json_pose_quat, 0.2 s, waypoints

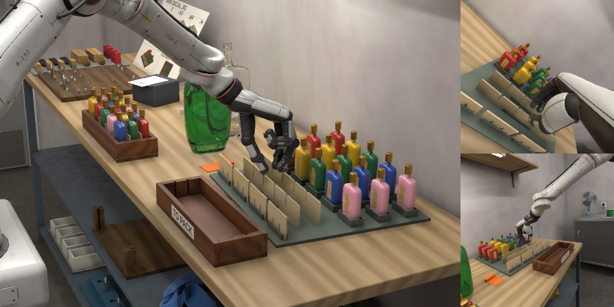R 789 253 103, 8 -19 -98, 99 -8 10, 13, tips 21 49 176, 34 84 178, 9 84 178, -14 57 94, -30 55 84. Base. Camera -34 -1171 742, 42 84 -35, 89 -45 0
{"arm": {"position": [0.789, 0.253, 0.103], "rotation": [0.096, 0.735, 0.671, -0.034], "gripper": 0.013, "thumb": [0.021, 0.049, 0.176], "index": [0.034, 0.084, 0.178], "middle": [0.009, 0.084, 0.178], "ring": [-0.014, 0.057, 0.094], "little": [-0.030, 0.055, 0.084]}, "base": [0.000, 0.000, 0.000]}

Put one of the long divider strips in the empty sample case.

{"arm": {"position": [0.789, 0.255, 0.077], "gripper": 0.003, "thumb": [0.021, 0.054, 0.176], "index": [0.034, 0.078, 0.178], "middle": [0.009, 0.079, 0.178], "ring": [-0.014, 0.057, 0.093], "little": [-0.030, 0.055, 0.085]}}
